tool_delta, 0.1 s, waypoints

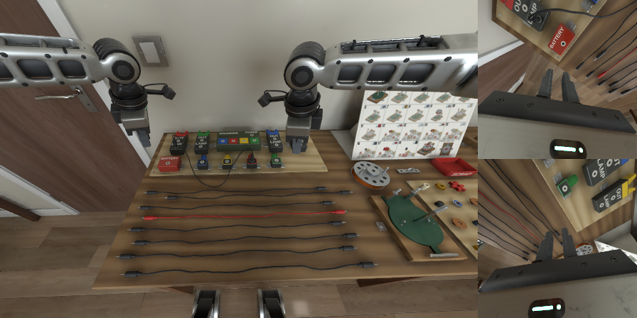R 160 296 326, 22 97 9, 30 -16 94, 18. L -269 297 354, -20 98 9, 37 16 -91, 18. Base. Head 0 47. Camera 465, 0 73 68, 100 0 0

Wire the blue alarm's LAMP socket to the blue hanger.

R457492540498465480499 L495546527501463520501 B501500500 E499500
